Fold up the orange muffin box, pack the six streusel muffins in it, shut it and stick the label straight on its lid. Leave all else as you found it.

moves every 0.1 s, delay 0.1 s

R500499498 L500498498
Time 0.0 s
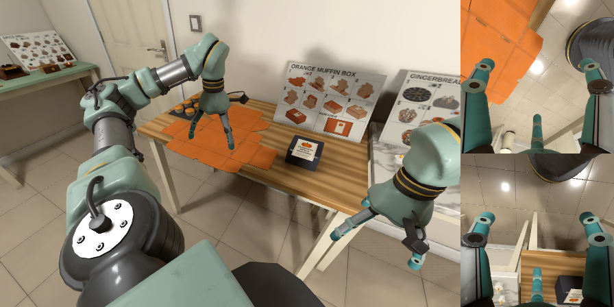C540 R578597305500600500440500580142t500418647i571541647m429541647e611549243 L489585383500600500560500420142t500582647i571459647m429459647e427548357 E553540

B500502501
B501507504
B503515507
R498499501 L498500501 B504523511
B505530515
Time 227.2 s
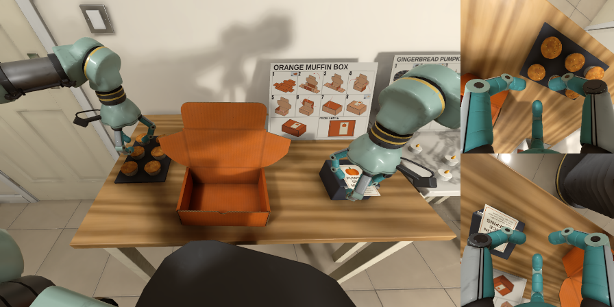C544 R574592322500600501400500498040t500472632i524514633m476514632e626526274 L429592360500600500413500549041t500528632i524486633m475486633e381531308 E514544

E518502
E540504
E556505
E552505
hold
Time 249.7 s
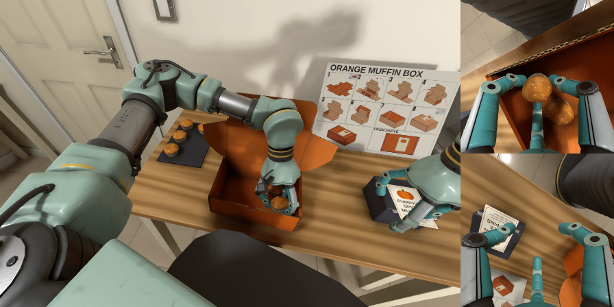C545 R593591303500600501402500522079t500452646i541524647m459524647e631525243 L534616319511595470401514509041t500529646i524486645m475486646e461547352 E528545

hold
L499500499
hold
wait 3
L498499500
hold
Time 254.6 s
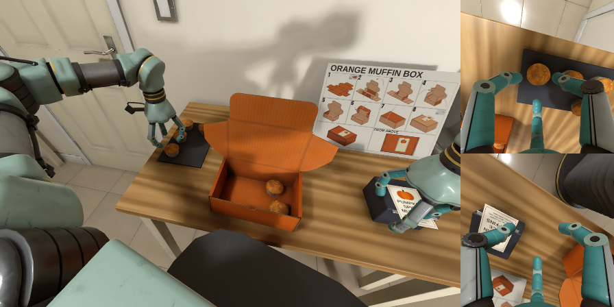C545 R593592303501600501402500522079t500452646i541524647m459524647e632525243 L446605378500600499449501586057t500536646i532482646m469482646e395538330 E528545

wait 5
L501498498
hold
hold
hold
L502504498500501500500t500505500i504498500m496497500
L502511497500502500500t500507500i505497500m494497500
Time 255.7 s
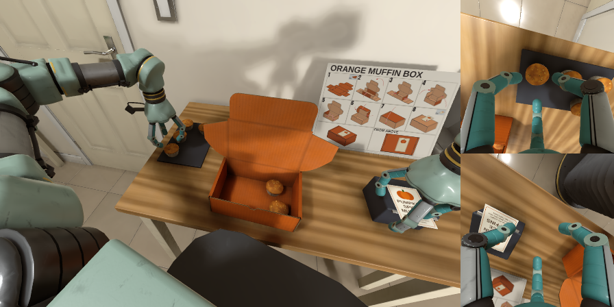C545 R593592303501600501402500522079t500452646i541524647m459524647e632525243 L446605379500600500449500586059t500537646i532481646m468481646e395538330 E528545

L502523497m495497500
L501531498500502500500
L500532498
L500527499
L500517498
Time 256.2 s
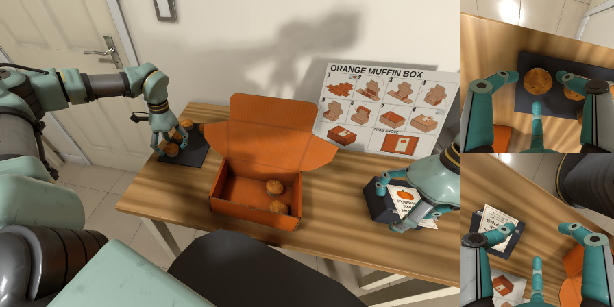C545 R593592303501600501402500522079t500452646i541524647m459524647e632525243 L446616378500600499451500587069t500543646i537479646m463479646e396542331 E528545

hold
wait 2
L500499499
hold
Lt500496500i497502500m503502500
Lt500489500i490506500m510506500
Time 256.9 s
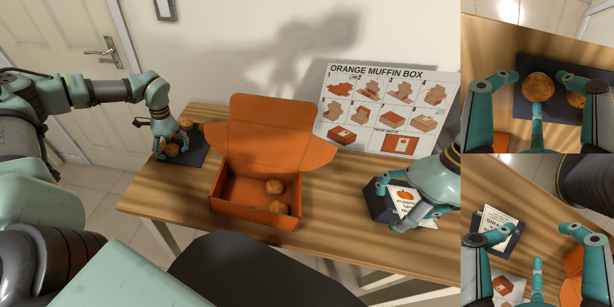C545 R593592303501600501402500522079t500452646i541524647m459524647e632525243 L446619378500600500451500587068t500542646i536479646m464479646e396543331 E528545

Lt500489500m510506500
Li494503500m506504500
Li496502499m504502499
Lt500494498i492504498m508504497
Lt500493498i491506497m509505497
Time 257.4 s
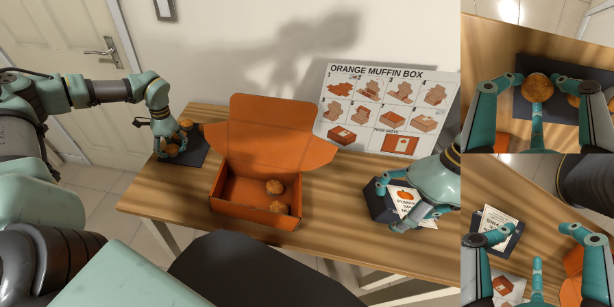C545 R593592303501600501402500522079t500452646i541524647m459524647e632525243 L446619378500600500451500587048t500532646i527484646m473484646e396543331 E528545

Lt500493498m509505497
L501496499i492505498
L501485499
L501471497i491504498e501487499
L505454491
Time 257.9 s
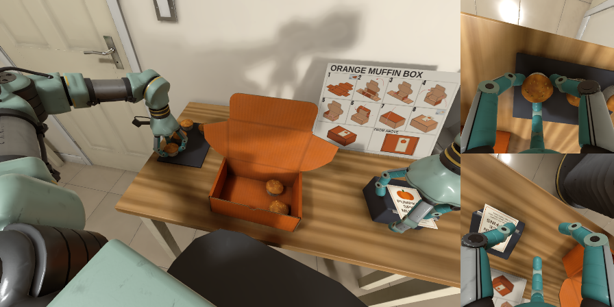C545 R593592303501600501402500522079t500452646i541524647m459524647e632525243 L446616378500600500451500587045t500531646i527485646m474485646e396542331 E528545

L511443481499500498500
L522447464498499496500
L532458448497499494500
L540471436496499494500
L544478432495499493500
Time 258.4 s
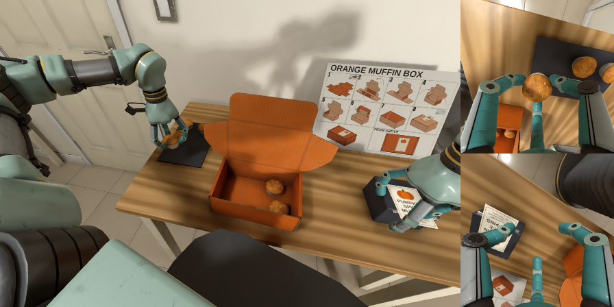C545 R593591303501600501402500522079t500452646i541524647m459524647e632525243 L453599368505600498451504587044t500530646i526485646m474485645e393537328 E528545

L550483434494499493500e507494506
L557487439494499492500e518490514
L566490449494500492500e532487524
L573494458495500491500e544486530
L578496466495499491500
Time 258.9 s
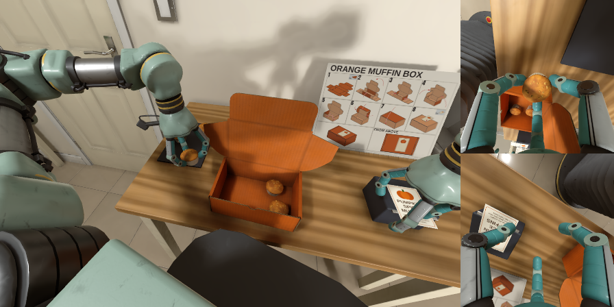C545 R593592303501600501402500522079t500452646i541524647m459524647e632525244 L474594345514599492451514586043t500530646i525486646m474486645e397534330 E528545

L581498470495499491500
L583498473494499491500
L583500474494499491500
L581507476495499491500
L574519477495499492500e565512524
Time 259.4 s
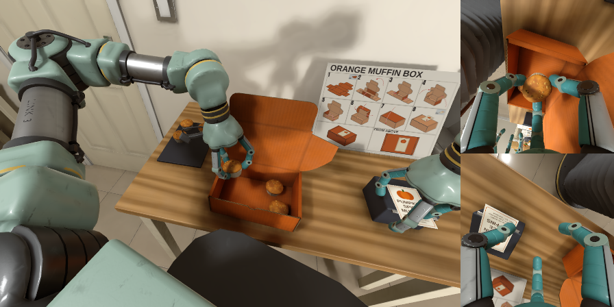C545 R593592303501600501402500522079t500452646i541524647m459524647e632525244 L508593333525596485452525584043t500530646i525486646m475486645e423531345 E528545

L556537483
L534552489
L516555495499500497500
L506549498i494504498m506504499
L501538499
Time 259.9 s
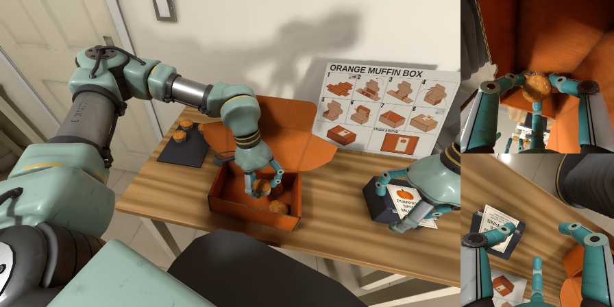C545 R593592303500600501402500522079t500452646i541524647m459524647e631525243 L522610328530594482453530583043t500530646i525486646m475486645e437541351 E528545

L501527498
L505517497
L509510496
L509504496
hold
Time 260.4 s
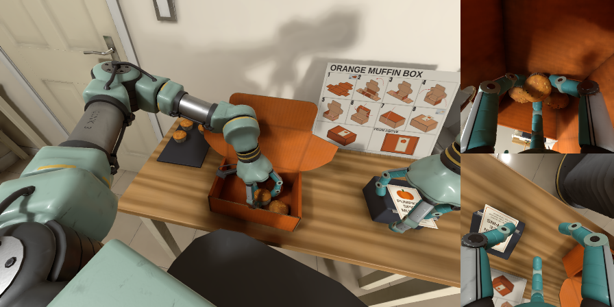C545 R593592303500600501402500522079t500452646i541524647m459524647e631525243 L525618328530594482453531583043t500530646i525486646m475486646e440546352 E528545

hold
L500499499
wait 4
L499499500
L498499500
hold
hold
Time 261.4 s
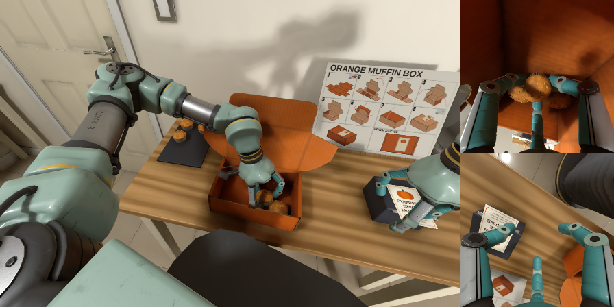C545 R593592303500600501402500522079t500452646i541524647m459524647e631525243 L525618328530594483453531583043t500530646i525486646m475486646e440546352 E528545

Li493504497
hold
hold
Lt500497499i497502499m503502499
Lt500499500i500500501m501500500
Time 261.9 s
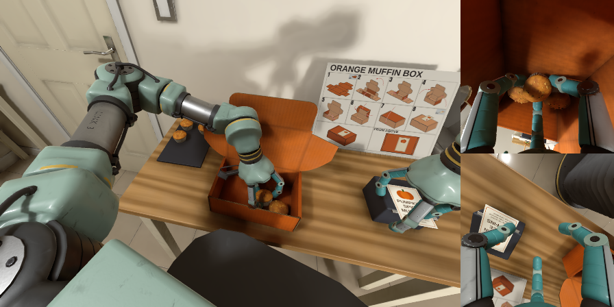C545 R593592303500600501402500522079t500452646i541524647m459524647e631525243 L525618328530594483453531583042t500530646i525486645m474486646e440546352 E528545

Lt500502500i502499500m499499500
Lt500503500i502499500m498498500
Lt500504500i503498500m497498500
Lt500503500m497498500
Li502499500
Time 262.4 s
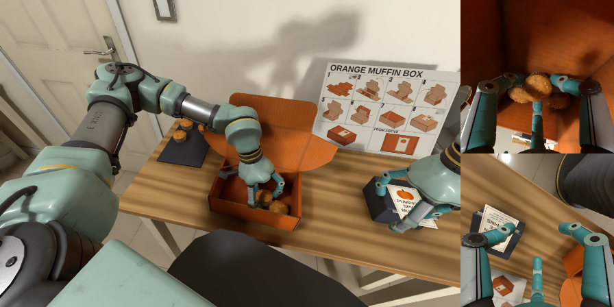C545 R593592303500600501402500522079t500452646i541524647m459524647e631525243 L525618328530594483453531583050t500534646i528484646m472484646e440546352 E528545

Li502499500m498499500
L500492499i502499500m498499500
L500480499t500501500i502499500
L499462499i501499500m499499500
L499444500e494466496
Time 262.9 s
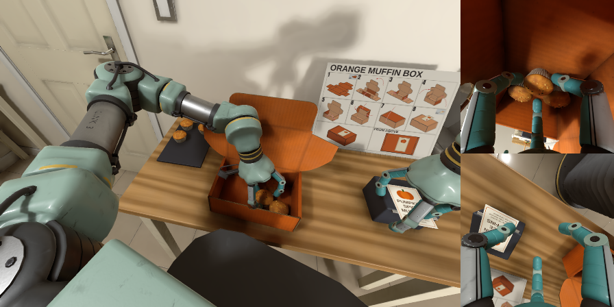C545 R593592303500600501402500522079t500452646i541524647m459524647e631525243 L525615328530594483453531583055t500535646i531483646m469483646e440544351 E528545

L488437502500499501500
L470441507501499502500
L450457513501498504500
L434476518502498505500
L424491521502498506500
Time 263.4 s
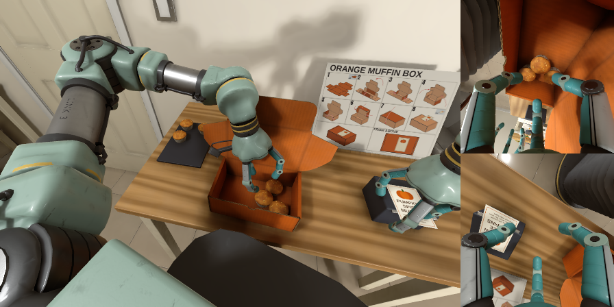C545 R593592303500600501402500522079t500452646i541524647m459524647e631525244 L516595331529595484451528583056t500536646i531482646m469482646e426532347 E528545

L420499522503498506500
L419502523503498506500
L419503522503498506500e438509464
L420504524503498507500e443510463
L422505528503497507500
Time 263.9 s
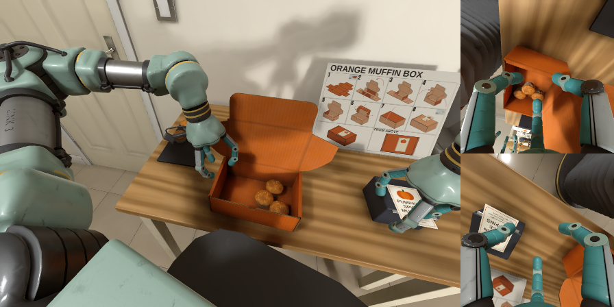C545 R593592303500600501402500522079t500452646i541524647m459524647e632525243 L485595340522597488447522582056t500536646i531482646m469482646e400535334 E528545

L431506538503497507500
L444508552503497507500
L461510565503497508500
L477511575503497508500
L491511581504497508500
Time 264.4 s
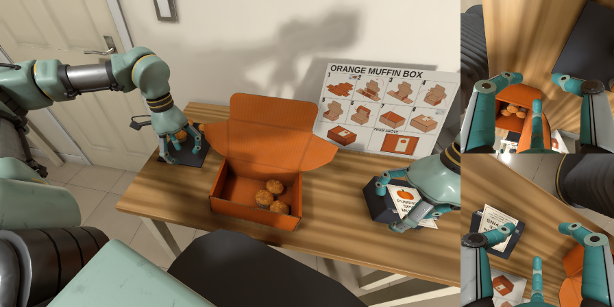C545 R593591303501600501402500522079t500452646i541524647m459524647e632525244 L462598358515599492442515580056t500536646i531482646m469482646e394538329 E528545

L503511583504498507500e550487536
L513510582504498507500
L523509580504498507500
L529508576505498507500
L532507568505498506500
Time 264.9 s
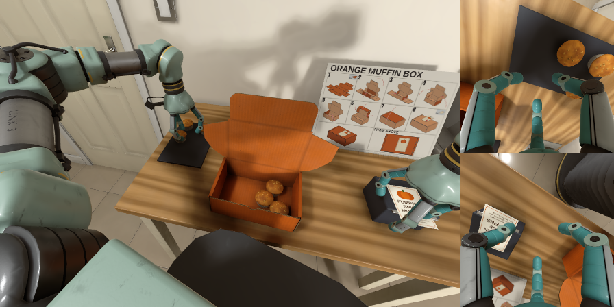C545 R593592303501600501402500522079t500452646i541524647m459524647e632525243 L464603389506600495439507579056t500536646i531482646m469482646e415535342 E528545

L529506558504498505500
L525504545503498504500
L518502531
L511501517
L505500507502500501500
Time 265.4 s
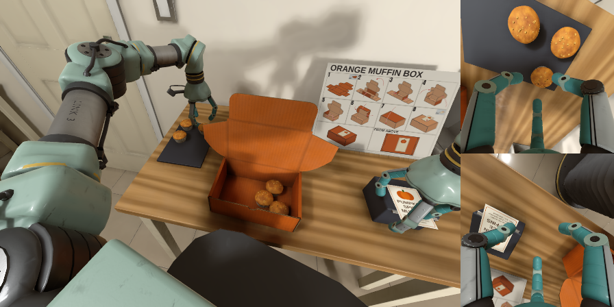C545 R593592302501600501402500522079t500452646i541524647m459524647e632525243 L472605408501600498437502578056t500536646i531482646m469482646e434536349 E528545

hold
hold
hold
hold
hold
L501498498
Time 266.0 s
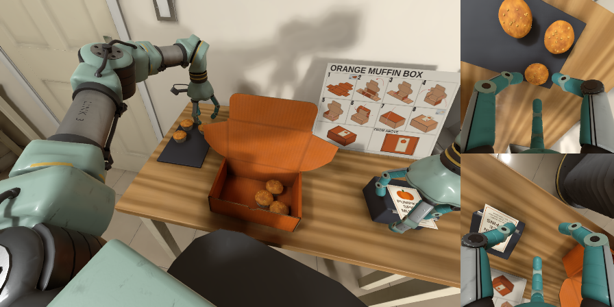C545 R593592302501600501402500522079t500452646i541524647m459524647e632525243 L474605411500600500437500578056t500536646i531482646m469482646e438537350 E528545

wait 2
L500504498t500507500i506496500m494496500
L500511497
L500523497m495497500
L499532498
L499533498t500501501
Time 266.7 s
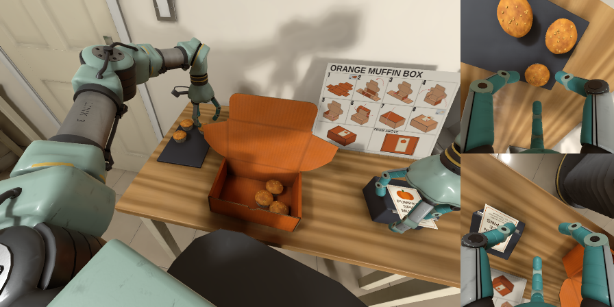C545 R593592302501600501402500522079t500452646i541524647m459524647e632525243 L474608410500600500437500578068t500542646i536479646m464479646e437539350 E528545

L499528498
L500517498
hold
hold
hold
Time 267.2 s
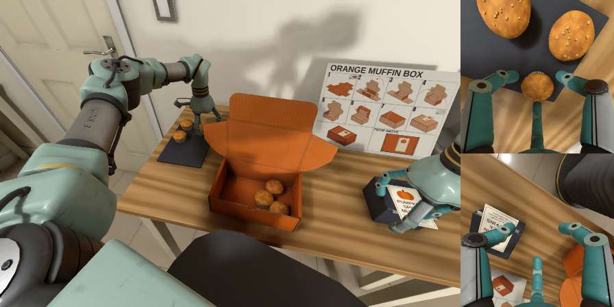C545 R593592302501600501402500522079t500452646i541524647m459524647e632525243 L474618410500600500437500578070t500543647i537479646m463479646e438544351 E528545

L500499499
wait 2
Lt500495500i497502501m503502500
Lt500488500i490506501m510506500
Lt500487500m510506500
Lt500494500i491505500m509505500
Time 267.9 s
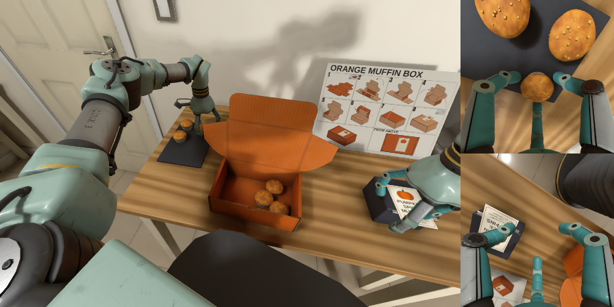C545 R593592302501600501402500522079t500452646i541524647m459524647e632525243 L474619410500600500437500578052t500533647i530483647m470483647e438545351 E528545

Lt500495500
Lt500497499i497502499m502501499
Lt500493498i494504497m505503498
Lt500491497i489506496m510506496
Li490506496
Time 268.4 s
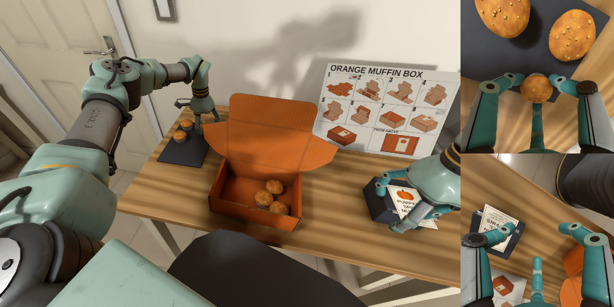C545 R593592302501600501402500522079t500452646i541524647m459524647e632525243 L474619410500600500437500578046t500530647i527484647m473484646e438545351 E528545

hold
L500496498m509505497
L500486498i492506497
L499473497
L498455492501500500500
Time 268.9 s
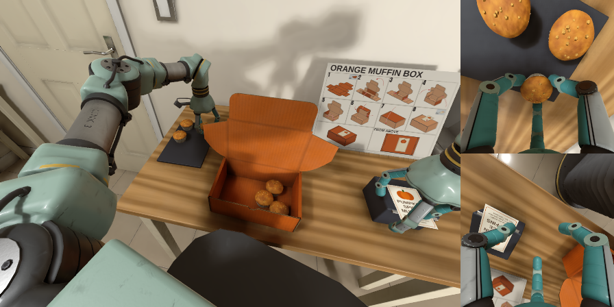C545 R593592302501600501402500522079t500452646i541524647m459524647e632525243 L474616410500600500437500578043t500529646i526485646m474485646e437543351 E528545

L496443484
L492442469503499501500
L487448455504499501500
L483456442506499501500
L481460433506499501500
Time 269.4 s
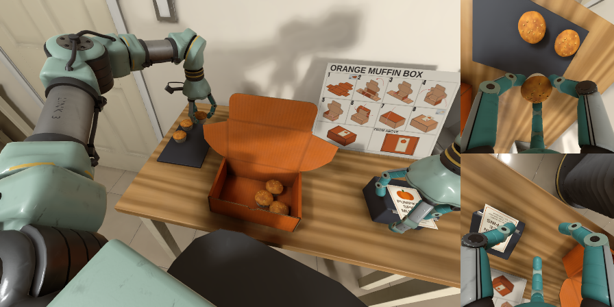C545 R593592302500600501402500522079t500452646i541524647m459524647e632525243 L471598401499600503436497577043t500529646i525485646m474485646e428532347 E528545

L480463428507499501500e443481467
L480464426507499502500
L482465425507499502500
L487467424507499502500
L499472424507499502500
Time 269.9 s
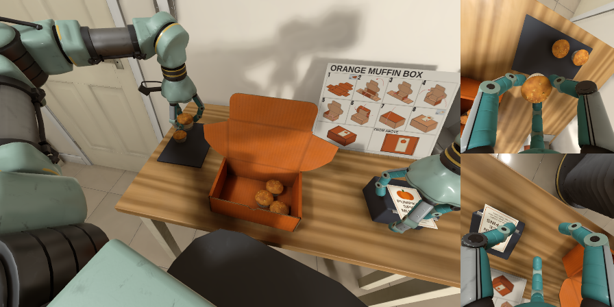C545 R593592303500600501402500522079t500452646i541524647m459524647e632525243 L463583372497599515435487575042t500529646i525485646m475485646e402525332 E528545

L515479425507499502500
L534491434507499502500
L551502445507499502500e545477522
L564514461507499502500e567478533
L572522474507499501500e583483537
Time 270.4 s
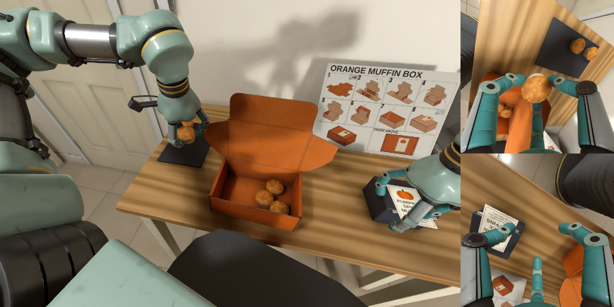C545 R593592303501600501402500522079t500452646i541524647m459524647e632525244 L476579349494597525435477572042t500528646i525486646m475485646e409518334 E528545

L575528483507499501500
L576531488507499500500
L569539490506499500500
L560549492505499500500
L542558494504500500500
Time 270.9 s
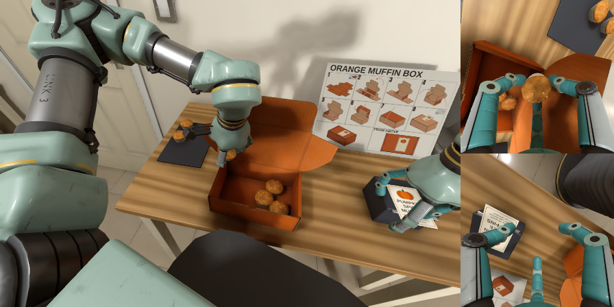C545 R593592303500600501402500522079t500452646i541524647m459524647e631525244 L503592344492594534434470569041t500528646i525486646m475486645e443518346 E528545

L524562496i494505498m506505498
L509557497
L502548498e515534508
L499536499e509525505
L499526499
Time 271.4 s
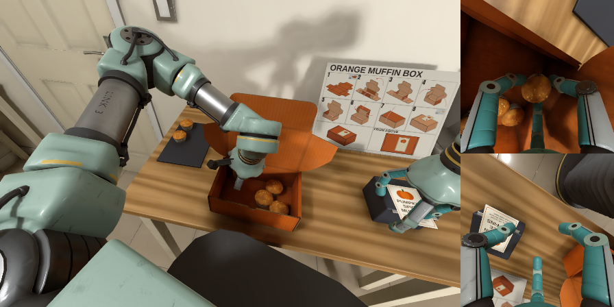C545 R593592303500600501402500522079t500452646i541524647m459524647e631525243 L509612343492593536434468568041t500528646i525486646m475486645e455530350 E528545

L499516499
hold
hold
hold
hold
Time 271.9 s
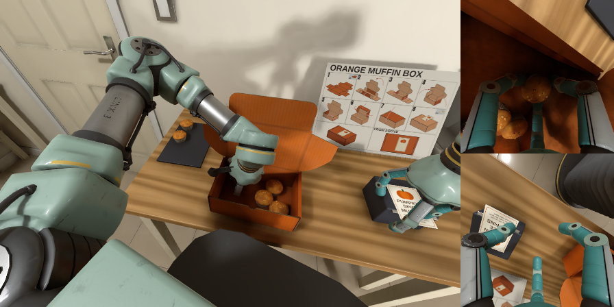C545 R593592303500600501402500522079t500452646i541524647m459524647e631525243 L509618343492593536434468568041t500528646i525486646m475486645e456535351 E528545

hold
hold
L499499500
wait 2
L499499500t500496499i496503499m504502499
Lt500499500i499500500m501500500
Lt500501500i501499500m499499500
Lt500503500i502499500m498499500
L499499499t500504500i503499500m497499500
Lt500506500i504498500m496498500
Li504498500m496497500
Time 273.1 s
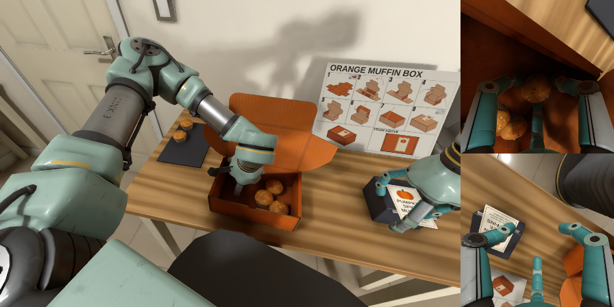C545 R593592303500600501402500522079t500452646i541524647m459524647e631525243 L509618344492593536434468568048t500532647i528484646m472485646e456535351 E528545

Li503498500m497497500
hold
hold
L499494499
L499483499
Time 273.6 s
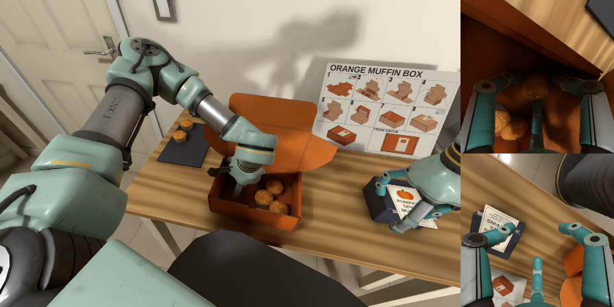C545 R593592303500600501402500522079t500452646i541524647m459524647e631525243 L509618344492593536434468568057t500536647i532482646m469482646e456535351 E528545

L499466499m500500501
L499448499
L494434499
L482428499498502500500
L466431499496503500500e445459481
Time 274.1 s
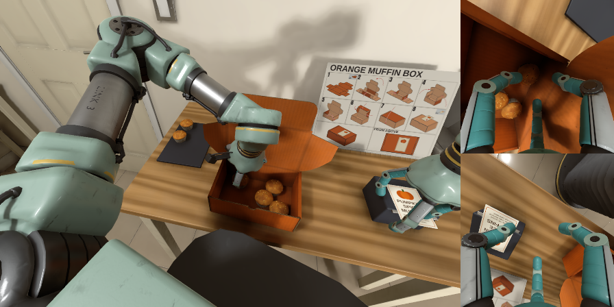C545 R593592303500600501402500522079t500452646i541524647m459524647e631525243 L507600344492593536434468568057t500536647i532482646m468481647e450523348 E528545

L448442500493505500500e425471478
L434456504492506499500e411485473
L424471510491507499500
L421484517491507500500
L421494523491508500500
